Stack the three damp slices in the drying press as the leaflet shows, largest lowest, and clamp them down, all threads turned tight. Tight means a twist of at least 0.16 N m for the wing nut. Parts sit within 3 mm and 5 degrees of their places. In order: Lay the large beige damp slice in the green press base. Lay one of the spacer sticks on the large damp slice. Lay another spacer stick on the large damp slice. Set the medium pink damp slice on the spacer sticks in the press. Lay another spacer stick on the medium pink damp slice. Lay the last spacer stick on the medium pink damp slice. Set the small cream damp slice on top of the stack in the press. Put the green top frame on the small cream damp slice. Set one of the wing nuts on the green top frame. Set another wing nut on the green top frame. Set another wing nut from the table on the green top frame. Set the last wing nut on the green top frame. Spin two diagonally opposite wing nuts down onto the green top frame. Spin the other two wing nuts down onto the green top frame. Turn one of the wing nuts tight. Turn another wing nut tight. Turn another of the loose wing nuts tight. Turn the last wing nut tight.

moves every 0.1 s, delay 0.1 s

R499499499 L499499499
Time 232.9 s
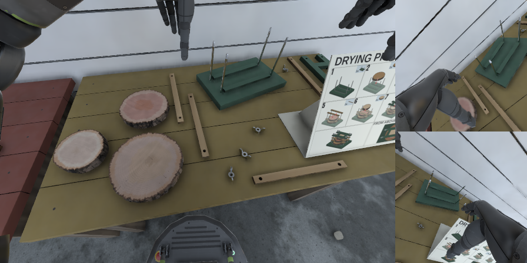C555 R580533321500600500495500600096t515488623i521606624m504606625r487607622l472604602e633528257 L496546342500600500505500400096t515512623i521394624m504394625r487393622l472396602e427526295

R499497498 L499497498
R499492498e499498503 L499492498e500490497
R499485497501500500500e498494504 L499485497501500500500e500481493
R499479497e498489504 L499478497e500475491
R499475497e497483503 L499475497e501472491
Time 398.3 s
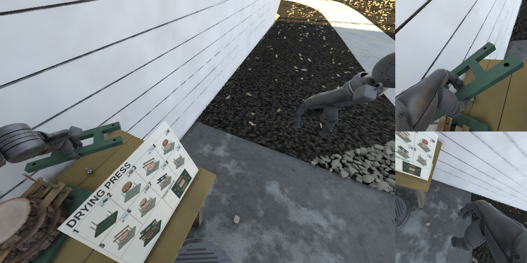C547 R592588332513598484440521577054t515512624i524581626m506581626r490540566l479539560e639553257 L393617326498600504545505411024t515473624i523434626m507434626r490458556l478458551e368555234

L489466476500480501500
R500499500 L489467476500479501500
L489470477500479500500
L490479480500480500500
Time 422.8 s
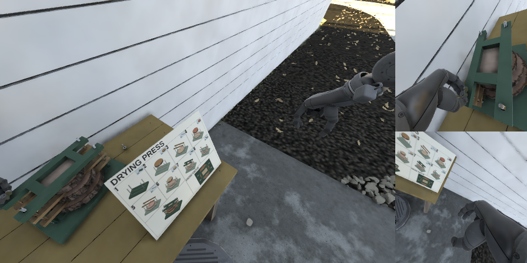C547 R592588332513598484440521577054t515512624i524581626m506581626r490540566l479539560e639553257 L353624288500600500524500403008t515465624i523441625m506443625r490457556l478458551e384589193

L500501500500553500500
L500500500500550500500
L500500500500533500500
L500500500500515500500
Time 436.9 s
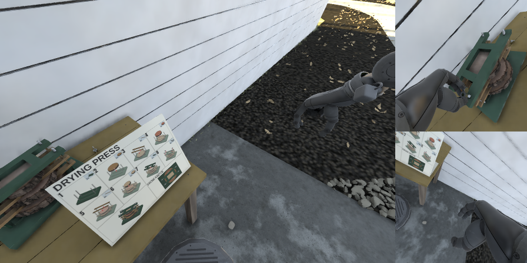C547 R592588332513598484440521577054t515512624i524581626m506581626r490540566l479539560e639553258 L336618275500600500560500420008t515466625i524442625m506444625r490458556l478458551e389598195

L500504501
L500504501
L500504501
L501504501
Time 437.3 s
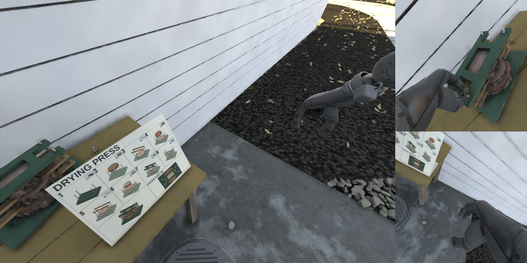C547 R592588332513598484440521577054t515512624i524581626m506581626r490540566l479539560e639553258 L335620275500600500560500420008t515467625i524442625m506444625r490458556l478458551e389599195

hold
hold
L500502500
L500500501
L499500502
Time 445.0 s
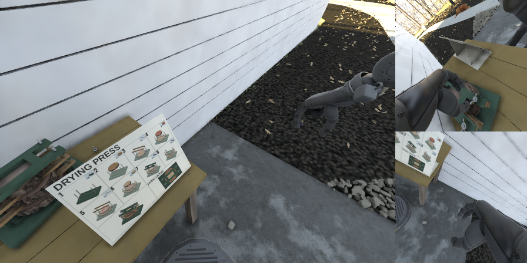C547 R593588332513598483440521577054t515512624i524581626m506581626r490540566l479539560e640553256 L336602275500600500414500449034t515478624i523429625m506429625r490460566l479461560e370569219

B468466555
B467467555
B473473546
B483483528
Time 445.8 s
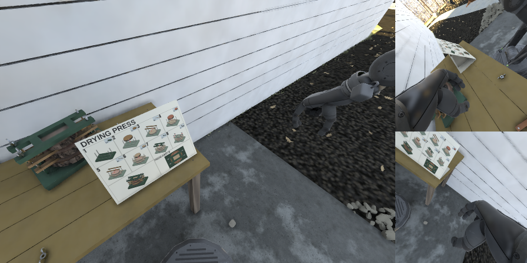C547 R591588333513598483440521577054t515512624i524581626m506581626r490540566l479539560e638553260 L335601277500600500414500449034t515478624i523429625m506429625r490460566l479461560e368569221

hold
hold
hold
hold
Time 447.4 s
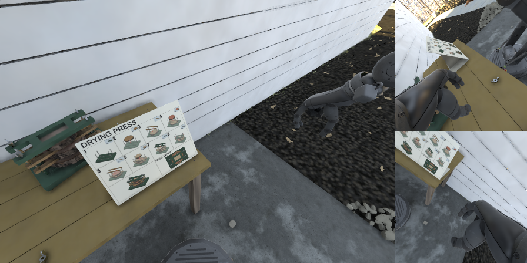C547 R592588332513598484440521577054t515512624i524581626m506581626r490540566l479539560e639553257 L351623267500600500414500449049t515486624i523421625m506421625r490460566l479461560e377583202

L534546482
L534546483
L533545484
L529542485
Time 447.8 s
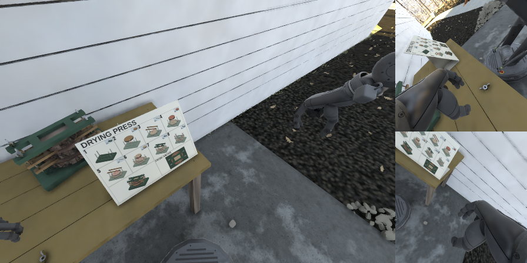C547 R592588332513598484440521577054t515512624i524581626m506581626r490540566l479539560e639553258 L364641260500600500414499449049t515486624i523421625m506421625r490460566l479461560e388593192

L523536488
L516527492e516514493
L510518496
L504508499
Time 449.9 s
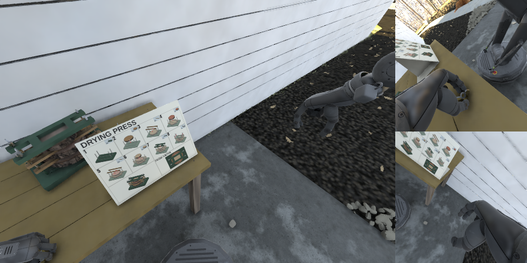C547 R592588332513598484440521577054t515512624i524581626m506581626r490540566l479539560e639553258 L376668255500600500409500459021t516473624i523438625m506436625r490460566l479461560e396603190

Lt499496500i500505500m500504500
Lt500496500i500505500m500504500
Lt500496500i500506500m500504500
Lt500501500i500501499m500505500
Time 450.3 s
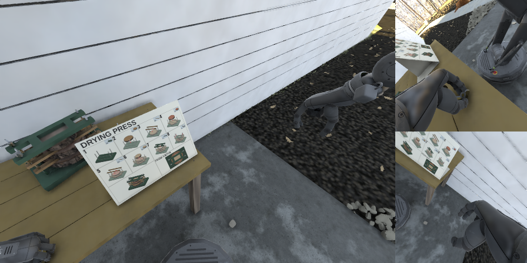C547 R592588332513598484440521577054t515512624i524581626m506581626r490540566l479539560e639553258 L375668255500600500409500459013t515470624i524442626m506441625r490460566l479461560e396604190

Lm500505500
Lt501496499i500504499m500500499
Lt501489498i499507499m500501499r500500498l500499499
L500499501t502484496i499509498m500503498r500500497l501500497
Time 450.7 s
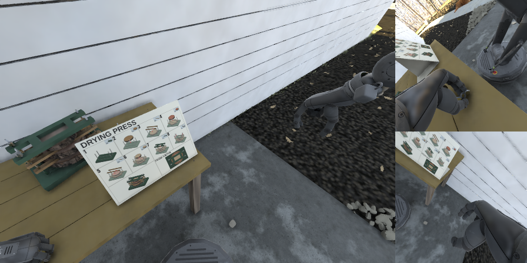C547 R592588332513598484440521577054t515512624i524581626m506581626r490540566l479539560e639553258 L375668255500600500409500459012t515471624i524444626m506443625r490460566l479461560e396604190

L499494501t502484495m500505497l501499497
L499486503500498500500i498509497m499506497r500500497
L497477509500492500500t503486496r500500497l501500497
L495471515500486500500t503492498i497508497m500505498l500500498
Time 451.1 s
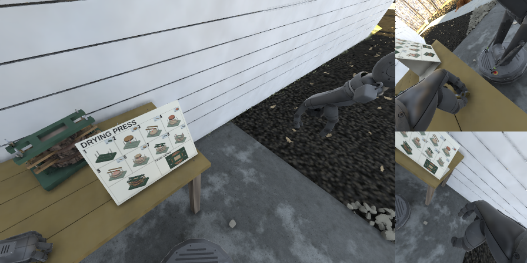C547 R592588332513598484440521577054t515512624i524581626m506581626r490540566l479539560e639553258 L375665256500600500410500457009t514467624i525445626m506443625r490460562l479460556e396603190

L492468523500478499500r500500497l500500498
L491468529500472499500t503491498m500504498r500500497l500500498
L489469534500468500500i498507497l500499498
L489470535500467500500
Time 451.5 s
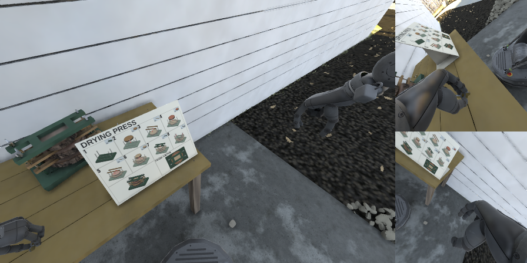C547 R592588332513598484440521577054t515512624i524581626m506581626r490540566l479539560e639553258 L372653265501600500427500431009t514469624i524445626m506444625r490460559l479460554e396603190

L488470535500467500500m500503499r499499498l500499498
L488471535500466500500t504489497
L488470536500466500500
L489471535500466500500i498508497r500498499l500499499
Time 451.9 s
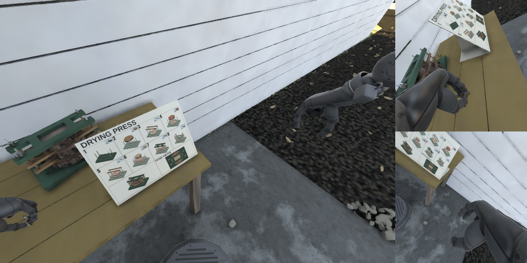C547 R592588332513598484440521577054t515512624i524581626m506581626r490540566l479539560e639553258 L367641279500600500466500406009t514469624i524445626m506443625r490459557l478459551e395604193

L489471535501466500500
L489471535501466500500
L489471535500466500500
L489471535500467500500t503490497
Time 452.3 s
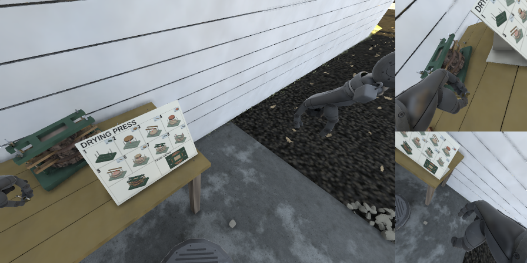C547 R592588332513598484440521577054t515512624i524581626m506581626r490540566l479539560e639553257 L363631290500600500506500400009t515468624i524445626m506443625r490458556l478458551e392604199

L488471535500466500500
L489471534500467499500
L490473532500469500500
L491476528500472500500
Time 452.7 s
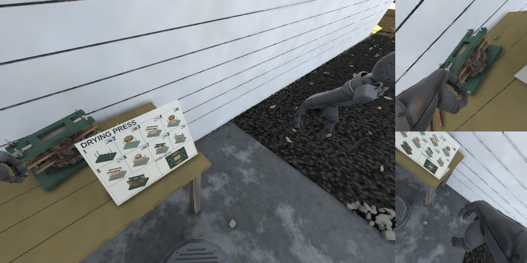C547 R592588332513598484440521577054t515512624i524581626m506581626r490540566l479539560e639553257 L357619305501600500554499416009t515468624i524445626m506443625r490457556l478458551e384600212

L493482521500479500500
L495488514501486500500
L498494507501493500500
hold
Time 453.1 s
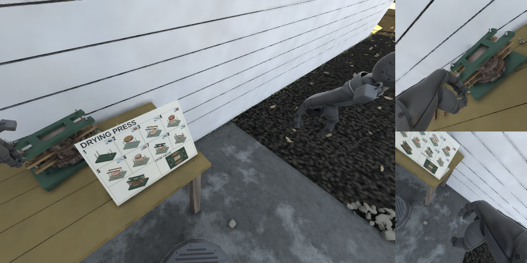C547 R592588332513598484440521577054t515512624i524581626m506581626r490540566l479539560e639553257 L354612313500600500574500433009t515468624i524445626m506443625r490457556l478458551e378594223

hold
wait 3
L500499499
hold
hold
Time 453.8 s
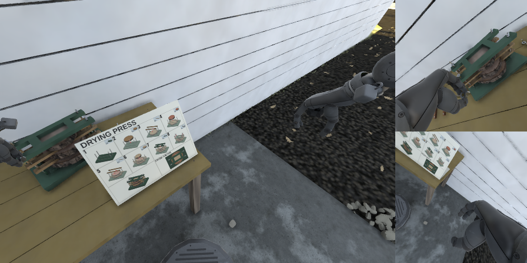C547 R592588332513598484440521577054t515512624i524581626m506581626r490540566l479539560e639553257 L354612313500600500575500433009t515468624i524445626m506443625r490457556l478458551e378594224

hold
B500502496
B502509485
B506518469
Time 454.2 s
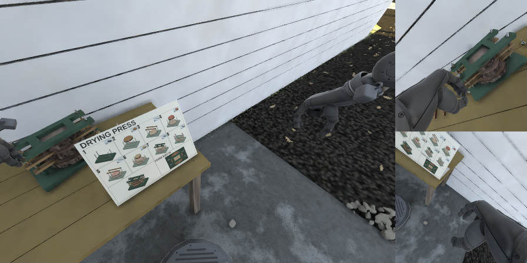C547 R592588332513598484440521577054t515512624i524581626m506581626r490540566l479539560e639553258 L354612313500600500575500433009t515468624i524445626m506443625r490457556l478458551e378594223

B510527453
Li498509497m500502500 B512533441
B513538434
B514540430
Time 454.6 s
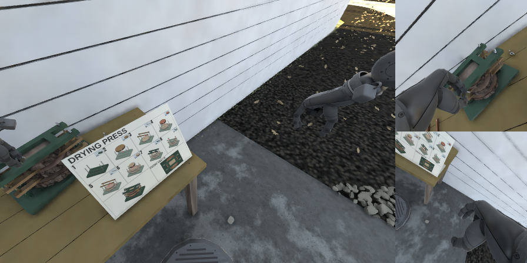C547 R592588332513598484440521577054t515512624i524581626m506581626r490540566l479539560e640553261 L354612313501600501575500433009t515468624i524445626m506443625r490457556l478458551e380594220

B514539431
B513536436
B511530447
B508523460
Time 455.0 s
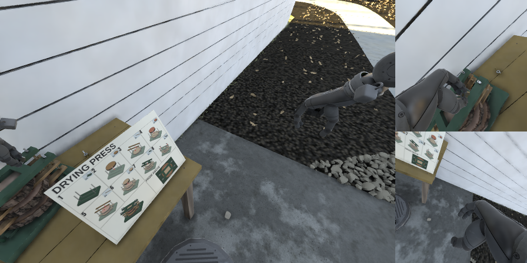C547 R592588332513598484440521577054t515512624i524581626m506581626r490540566l479539560e641553260 L355612313501600500575500433009t515468624i524445626m506443626r490457556l478458551e381594221

B505514475
hold
hold
hold
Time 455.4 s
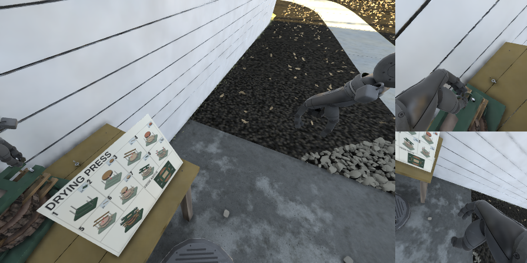C547 R593588332513598484440521577054t515512624i524581626m506581626r490540566l479539560e641553256 L355612313501600500575500433009t515468624i524445626m506443626r490457556l478458551e379594224

L501499499
hold
Lt503491498m500503498
hold
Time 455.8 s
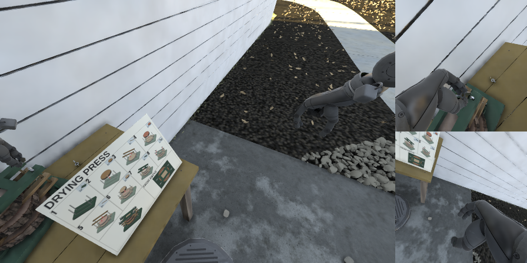C547 R592588332513598484440521577054t515512624i524581626m506581626r490540566l479539560e639553257 L354612313500600500575500433009t515468624i524445626m506443626r490457556l478458551e378594224

hold
hold
L502502501
L502505503
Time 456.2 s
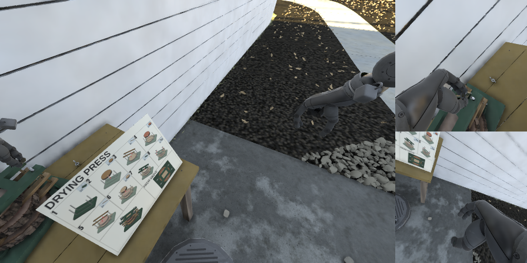C547 R592588332513598484440521577054t515512624i524581626m506581626r490540566l479539560e639553257 L354612313500600500575500433009t515469624i524446626m506444625r490457556l478458551e378594224

L502508505
L502509506
L502508505
L502507504
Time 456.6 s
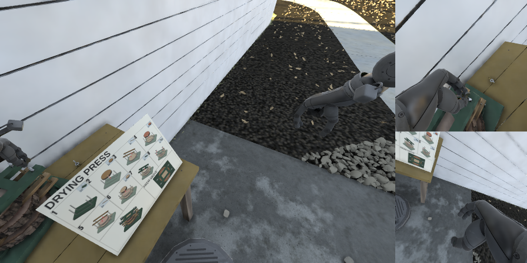C547 R592588332513598484440521577054t515512624i524581626m506581626r490540566l479539560e639553257 L355616315500600500575500433009t515469624i524446626m506444625r490457556l478458551e379595224

L501504502500500501500
hold
hold
L501501501
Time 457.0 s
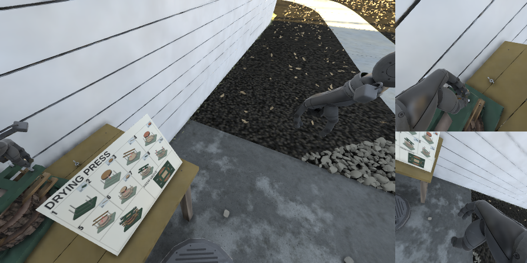C547 R592588332513598484440521577054t515512624i524581626m506581626r490540566l479539560e639553257 L355617316500600500575500433009t515469624i524446626m506444625r490457556l478458551e379595225

L501503501
L501504501
L501504501
L501503501
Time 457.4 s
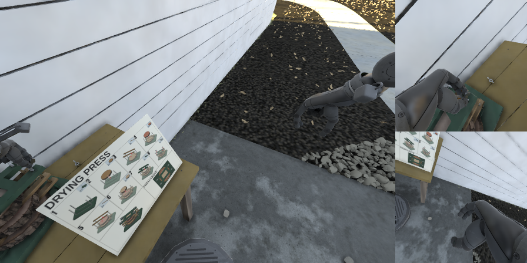C547 R592588332513598484440521577054t515512624i524581626m506581626r490540566l479539560e639553257 L356619316500600500575500433009t515469624i524446626m506444625r490457556l478458551e379596225

L501503501
L501503500
L500504500
L500504500
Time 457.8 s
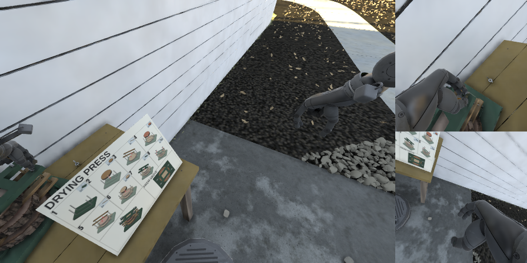C547 R592588332513598484440521577054t515512624i524581626m506581626r490540566l479539560e639553257 L356620316500600500575500433009t515469624i524446626m506444625r490457556l478458551e380597225

L500504500t502490498m500501500
Lt502489497i498509496
Lt502488497i497510496m500502500
Lt502486496m500503499
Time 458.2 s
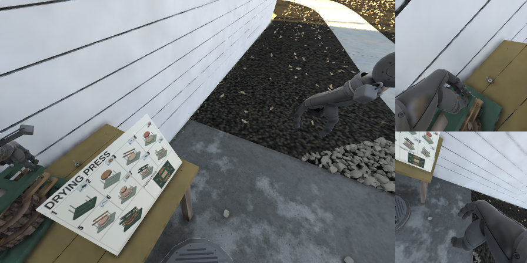C547 R592588332513598484440521577054t515512624i524581626m506581626r490540566l479539560e639553257 L356621316499600501575501433009t515468624i524446626m506444625r490457556l478458551e380597225

hold
Lt502487496
L499501499
L499499499
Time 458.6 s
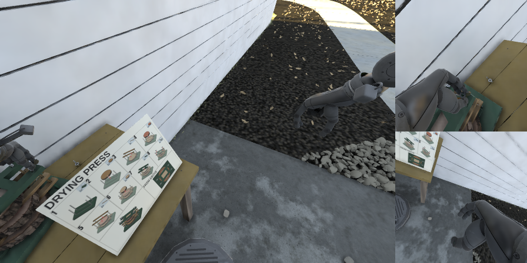C547 R592588332513598484440521577054t515512624i524581626m506581626r490540566l479539560e639553257 L356621316500600500575501433009t515468624i524445626m506444625r490457556l478458551e380597225

L499498500
L497498501
L497499501t502490497i498510496m500502499
L498499500m500503499
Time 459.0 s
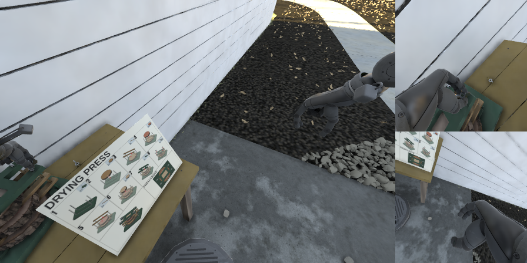C547 R592588332513598484440521577054t515512624i524581626m506581626r490540566l479539560e639553257 L355620316500600500575500433009t515468624i524445626m506443625r490457556l478458551e380597225

L500499498t502492498i498508497m500502499
L501499497
L502499497
L503500498
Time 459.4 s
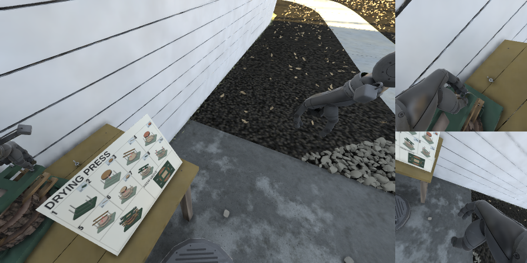C547 R592588332513598484440521577054t515512624i524581626m506581626r490540566l479539560e639553257 L355620316500600500575500433009t515468624i524446626m506443625r490457556l478458551e380597224

L503500499
L503499500
L503499502
L502499503
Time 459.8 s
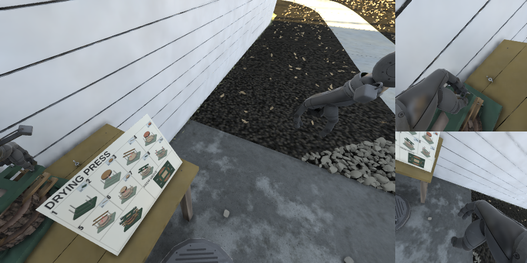C547 R592588332513598484440521577054t515512624i524581626m506581626r490540566l479539560e639553257 L356620315500600500575500433009t515468624i524446626m506443625r490457556l478458551e380597224

L501499504
L499499503
L498500503
L498499502
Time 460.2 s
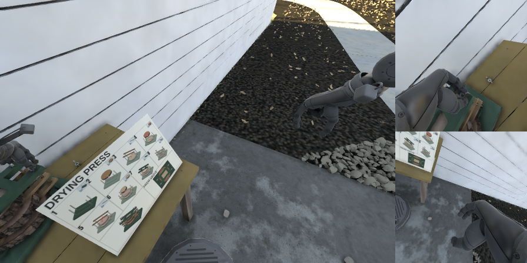C547 R592588332513598484440521577054t515512624i524581626m506581626r490540566l479539560e639553257 L356620317500600500575500434009t515468624i524446626m506443625r490457556l478458551e380597225

L497499501
L497499499
hold
L501500497
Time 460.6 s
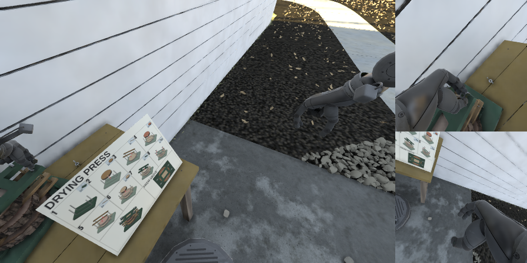C547 R592588332513598484440521577054t515512624i524581626m506581626r490540566l479539560e639553257 L355620317500600500575500433009t515468624i524446626m506443625r490457556l478458551e380597225

L503501498
L502503498
L501503499
hold
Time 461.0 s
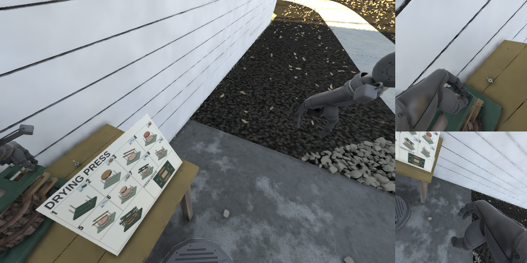C547 R592588332513598484440521577054t515512624i524581626m506581626r490540566l479539560e639553257 L356621316499600501575501433009t514468624i524445626m506443625r490457556l478458551e380597225

Lt502489497i498509496m500503499
Lt502488497i498510496m500504499
Lt502487497
hold
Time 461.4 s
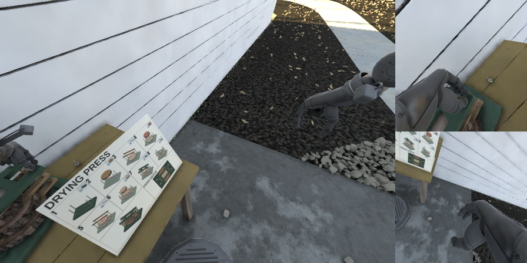C547 R592588332513598484440521577054t515512624i524581626m506581626r490540566l479539560e639553257 L356621316499600500575501433009t514468624i524446625m506443625r490457556l478458551e380597225

L500500500
L500498500m500505498
L500495500
L500491500
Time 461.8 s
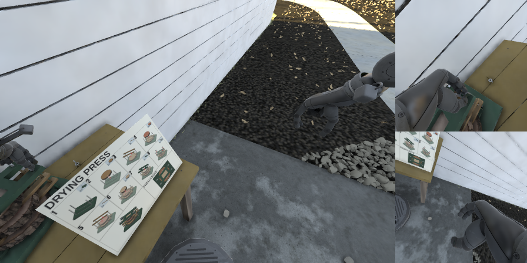C547 R592588332513598484440521577054t515512624i524581626m506581626r490540566l479539560e639553257 L356620316500600500575500433009t514468624i524446625m506443625r490457556l478458551e380597225

L500490500
L500492500
Lt504487496
hold
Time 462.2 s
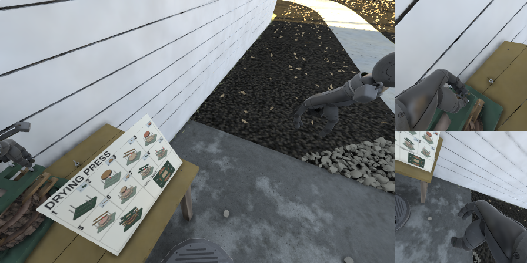C547 R592588332513598484440521577054t515512624i524581626m506581626r490540566l479539560e639553257 L356618316500600500575500433009t514468625i524446625m506443625r490457556l478458551e379596225

hold
L501502500t503492498i498507498m500503499
L501504500i498507497
L501505500
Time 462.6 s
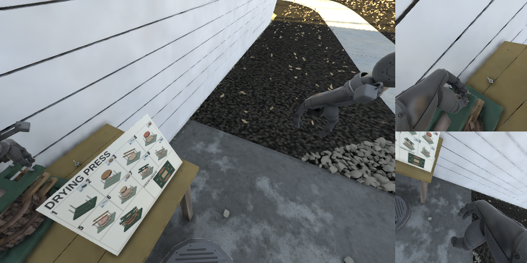C547 R592588332513598484440521577054t515512624i524581626m506581626r490540566l479539560e639553257 L356618316500600500575501433009t515468624i524446626m506443625r490457556l478458551e379596225

L500504500
L500504500
L500504500
L501504500
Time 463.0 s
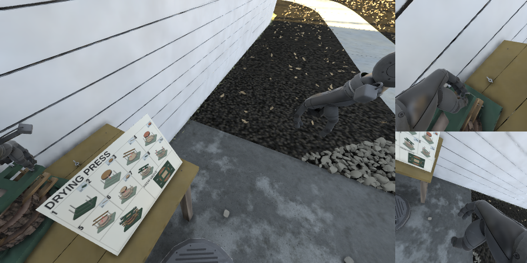C547 R592588332513598484440521577054t515512624i524581626m506581626r490540566l479539560e639553257 L356620316500600500575500433009t515468625i524446625m506443626r490457556l478458551e380597225

L501503500
L500503500
L500502500t502490497i498508497
Lt502488496i498509496m500504498
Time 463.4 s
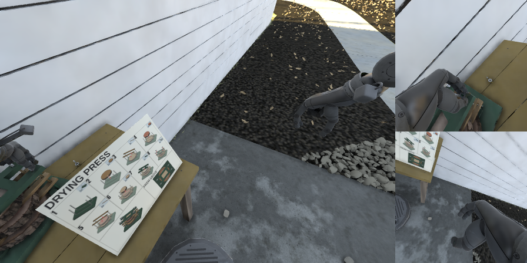C547 R592588332513598484440521577054t515512624i524581626m506581626r490540566l479539560e639553257 L356621316499600500575501433009t515468625i524446625m506443625r490457556l478458551e380597225

Lt503487496i498510496
hold
L500500500
L500498500
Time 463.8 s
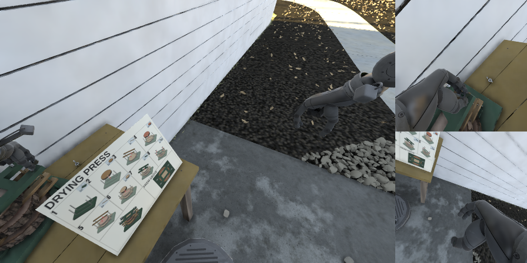C547 R592588332513598484440521577054t515512624i524581626m506581626r490540566l479539560e639553257 L356621316499600500575501433008t515468624i525446625m507443625r490457556l478458551e380597225

L499497500
L498498501
L497498501t502489497i497508497
L498499500t502491498i497507498m500502499
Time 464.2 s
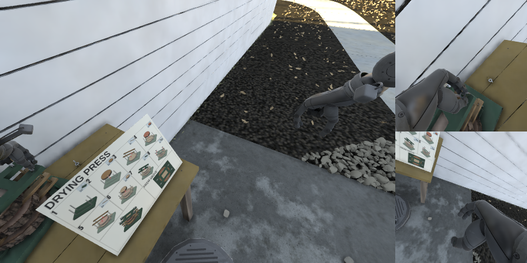C547 R592588332513598484440521577054t515512624i524581626m506581626r490540566l479539560e639553257 L356621316500600500575500433008t515468624i525446625m507443625r490457556l478458551e380597225

L500499498
L501499497
L502499497
L503499498
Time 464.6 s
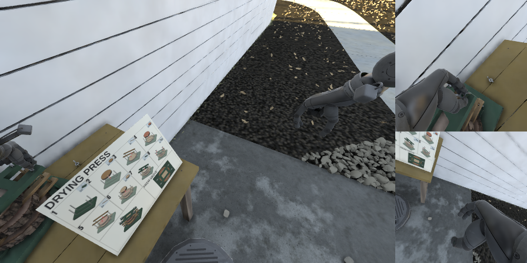C547 R592588332513598484440521577054t515512624i524581626m506581626r490540566l479539560e639553257 L355620316500600500575500433009t515469625i524446626m507443625r490457556l478458551e380597225

L504499499
L503499501
L503499502
L502499503
